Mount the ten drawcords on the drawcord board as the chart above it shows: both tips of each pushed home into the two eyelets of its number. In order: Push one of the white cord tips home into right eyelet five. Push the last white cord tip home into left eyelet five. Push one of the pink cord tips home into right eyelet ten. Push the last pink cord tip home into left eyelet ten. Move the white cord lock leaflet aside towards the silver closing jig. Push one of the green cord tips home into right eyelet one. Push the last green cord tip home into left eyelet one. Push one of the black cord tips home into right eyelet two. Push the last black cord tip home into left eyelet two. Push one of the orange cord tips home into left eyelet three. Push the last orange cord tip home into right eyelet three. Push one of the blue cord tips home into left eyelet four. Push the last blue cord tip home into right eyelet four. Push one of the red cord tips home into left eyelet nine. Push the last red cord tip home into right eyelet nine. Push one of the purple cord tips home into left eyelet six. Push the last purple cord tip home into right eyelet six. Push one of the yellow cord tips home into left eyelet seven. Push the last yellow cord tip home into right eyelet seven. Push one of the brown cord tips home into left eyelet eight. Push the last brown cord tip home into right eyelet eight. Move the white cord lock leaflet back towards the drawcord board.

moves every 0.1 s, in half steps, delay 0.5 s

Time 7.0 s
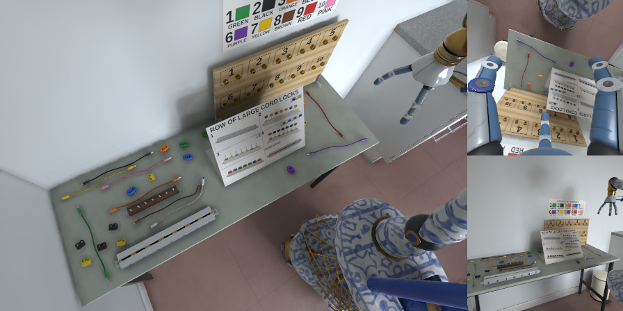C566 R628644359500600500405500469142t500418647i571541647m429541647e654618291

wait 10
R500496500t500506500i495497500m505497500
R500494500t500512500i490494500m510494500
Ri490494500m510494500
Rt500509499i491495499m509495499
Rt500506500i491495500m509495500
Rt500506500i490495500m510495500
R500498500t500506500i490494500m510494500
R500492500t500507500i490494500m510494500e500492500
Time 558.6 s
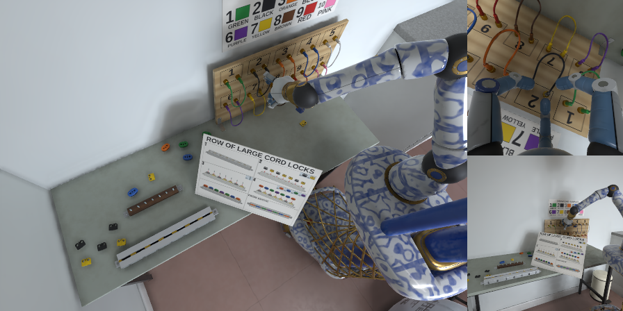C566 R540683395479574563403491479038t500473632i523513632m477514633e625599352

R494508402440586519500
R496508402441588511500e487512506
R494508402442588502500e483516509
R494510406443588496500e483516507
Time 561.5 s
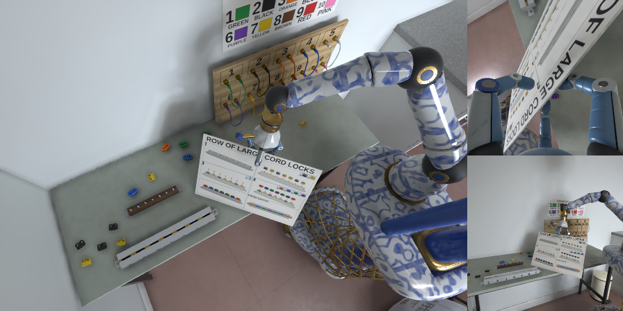C566 R530698331492597475529526592038t500473632i523513632m477514633e612609352

Rt500502500i496498500m504498500
Rt500503500i496498500m504498500
Rt500503500i496497500m505498500
Rt500504500i496497500m504498500
Rt500504500i496497500m504497500
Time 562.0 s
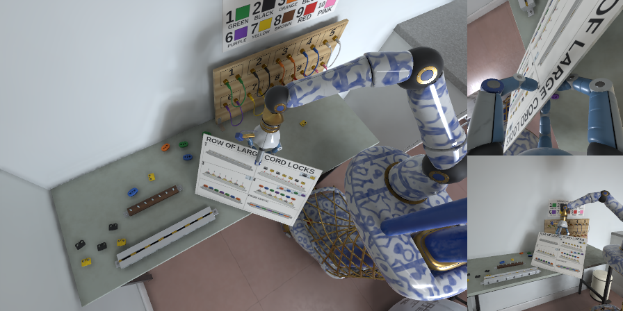C566 R530698331492597475529526592028t500479632i520511632m481511633e612609352

Rt500504500i496498500m504497500
Rt500504500i496498500m504497500
Rt500504500i496498500m505497500
Rt500504500i496498500m505497500
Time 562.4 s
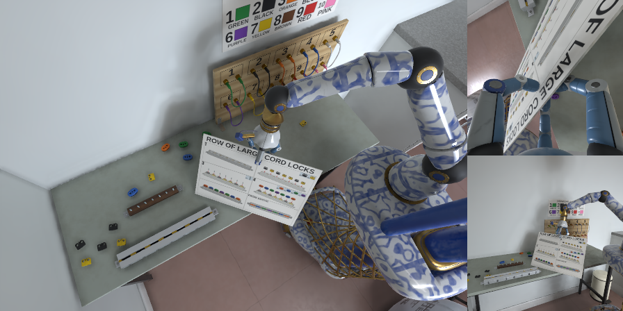C566 R530698331492597475529526592019t500482633i515509632m486508633e612609352

Rt500505500i496497500m505497499
Rt500499500i496497500m505497499
Ri495497499
Rt500503498i497497497m504497497
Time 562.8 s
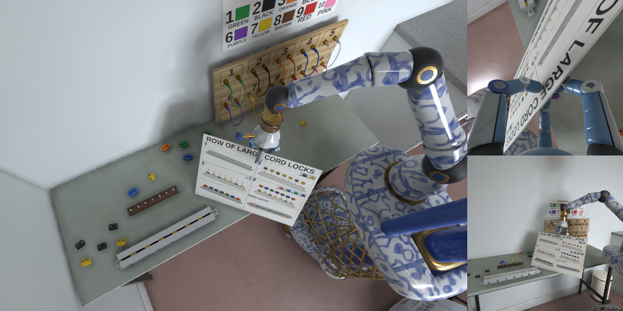C566 R530698331492597475529526592009t500487633i511506633m490506633e612609352

Rt500508496i493495493m508495493
Rt500512493i488493489m512492488
Rt500512492i487492488m513491487
hold
hold
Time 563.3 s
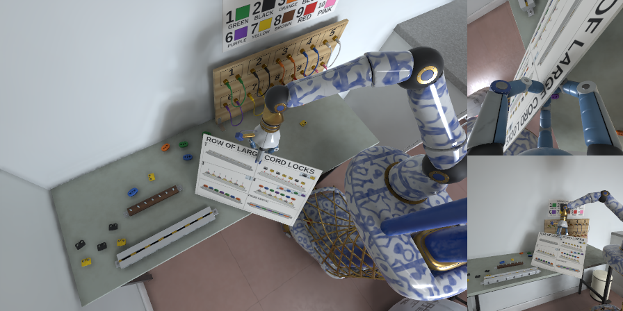C566 R530698331492597475529526592003t500488633i507505634m494504634e612609352

R500498498
R499496494
R496490488
R495486481
R494484473
R494482471
R491482469
